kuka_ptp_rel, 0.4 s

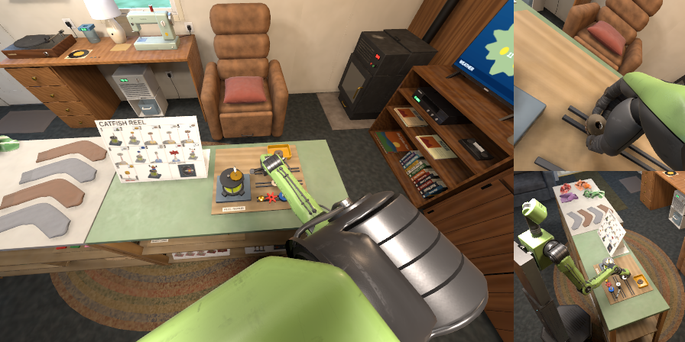R joints 6 18 84 -56 30, 524 -328 26, 3 -1 -100, 90 -44 3, 30, tips 15 24 124, 23 69 125, 7 70 125, -10 40 61. Torso joints 816. Base. Head -31 56. Camera 111 -37 759, 48 -29 -83, -51 -86 0

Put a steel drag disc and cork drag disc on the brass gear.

PTP_REL {A1 -0.07, A2 0.18, A3 0.80, A4 -0.73, A5 0.10}
GRIP(15.2)
SET_ring({ring_x 0.0, ring_y 1.0, ring_z -2.9})
